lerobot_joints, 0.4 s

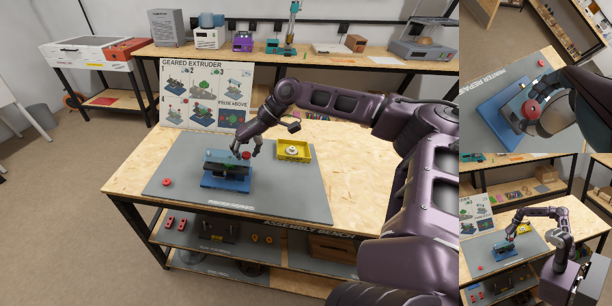R joints 111 67 -111 97 126 -62 -51, 470 -241 131, 0 0 -100, 31 95 0, 32, tips 12 17 104, 20 61 105, 5 62 105, -9 33 54, -18 33 48. Torso joints 603. Base. Head -24 42. Camera 127 -37 491, 68 -30 -67, -40 -92 0
{"j1.pos": 111.4, "j2.pos": 66.7, "j3.pos": -111.4, "j4.pos": 97.1, "j5.pos": 125.9, "j6.pos": -62.0, "j7.pos": -51.2, "grip.pos": 39, "thumb_x.pos": 12.5, "thumb_y.pos": 17.2, "thumb_z.pos": 104.5, "index_x.pos": 20.4, "index_y.pos": 61.1, "index_z.pos": 105.3, "middle_x.pos": 5.5, "middle_y.pos": 61.6, "middle_z.pos": 105.0, "ring_x.pos": -8.6, "ring_y.pos": 33.2, "ring_z.pos": 54.4, "little_x.pos": -18.1, "little_y.pos": 32.9, "little_z.pos": 48.3, "t1.pos": 602.9, "forward.pos": 0.0, "left.pos": 0.0, "turn_left.pos": 0.0, "pan.pos": -23.7, "tilt.pos": 41.7}

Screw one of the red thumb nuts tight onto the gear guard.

{"j1.pos": 108.0, "j2.pos": 57.2, "j3.pos": -111.1, "j4.pos": 82.5, "j5.pos": 137.3, "j6.pos": -80.4, "j7.pos": -84.4, "grip.pos": 37, "thumb_x.pos": 12.5, "thumb_y.pos": 19.6, "thumb_z.pos": 104.5, "index_x.pos": 20.4, "index_y.pos": 58.6, "index_z.pos": 105.3, "middle_x.pos": 5.5, "middle_y.pos": 59.6, "middle_z.pos": 105.0, "ring_x.pos": -8.7, "ring_y.pos": 33.6, "ring_z.pos": 55.2, "little_x.pos": -18.0, "little_y.pos": 32.9, "little_z.pos": 49.0, "t1.pos": 603.9, "forward.pos": 0.1, "left.pos": 0.0, "turn_left.pos": 0.0, "pan.pos": -23.5, "tilt.pos": 41.8}
